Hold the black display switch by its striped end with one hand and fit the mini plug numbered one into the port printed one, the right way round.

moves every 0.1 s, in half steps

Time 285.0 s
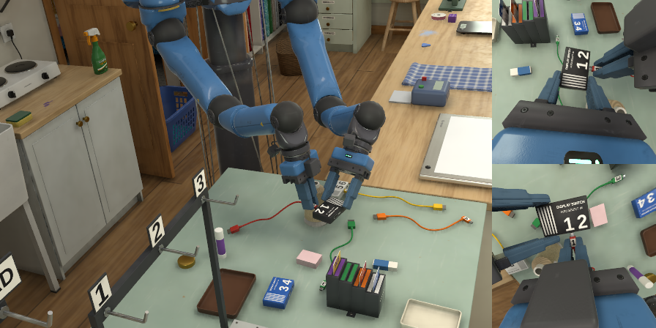C530 R517707547518597482437497423010e466673623 L531705545456571445422500563049e542693650

R504498499
R506498497
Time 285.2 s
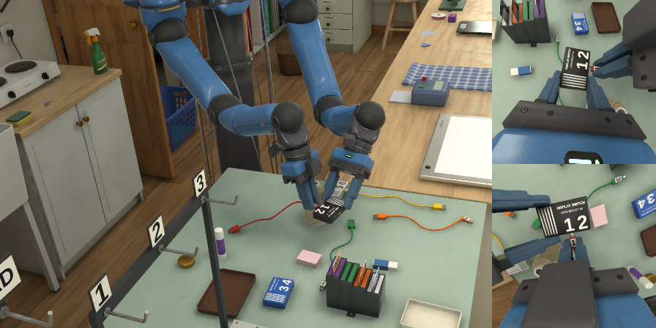C530 R518707547518597482437497423010e467672623 L532705545456571445422500563049e542693650

R506498497499498499500 L494498503499502501500
R507496496 L491498506500504503500
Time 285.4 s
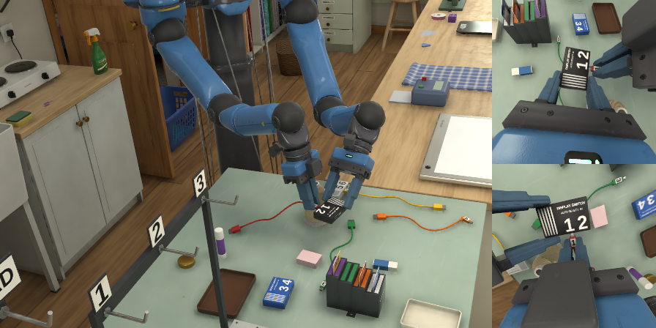C530 R518707546518597482437497422010e467672623 L532705545456571445422501562049e542693650

R510496496497500497500 L487498507501506504500
R513494493496500496500 L483498508501510504500
